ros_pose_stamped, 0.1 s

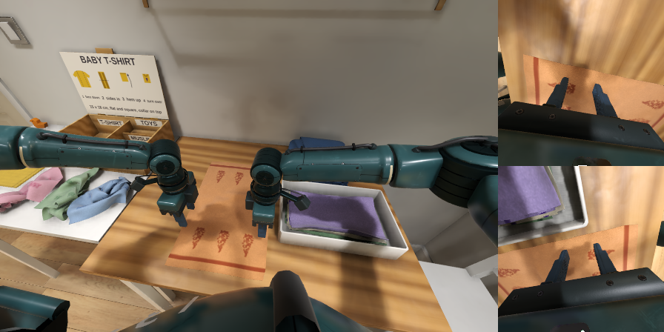R 396 25 832, -1 0 -100, -100 -3 1, 47. L 389 242 833, 0 0 -100, 100 2 0, 47. Base. Head 10 42. Camera 112 14 1297, 73 13 -67, 17 -99 0
right_pose: {position: {x: 0.3958, y: 0.0252, z: 0.8316}, orientation: {x: 0.716, y: -0.698, z: -0.002, w: 0.005}}
right_gripper: {position: 0.0467}
left_pose: {position: {x: 0.3888, y: 0.2421, z: 0.8333}, orientation: {x: 0.699, y: 0.715, z: 0.002, w: 0.001}}
left_gripper: {position: 0.0467}
base: {forward: 0.0000, left: 0.0000, turn_left: 0.000}
head: {pan: 0.173, tilt: 0.732}

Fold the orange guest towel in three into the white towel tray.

right_pose: {position: {x: 0.3984, y: 0.0244, z: 0.8170}, orientation: {x: 0.716, y: -0.698, z: -0.001, w: 0.004}}
left_pose: {position: {x: 0.3908, y: 0.2414, z: 0.8194}, orientation: {x: 0.699, y: 0.715, z: 0.002, w: 0.001}}
base: {forward: -0.0002, left: 0.0002, turn_left: 0.000}
head: {pan: 0.171, tilt: 0.730}
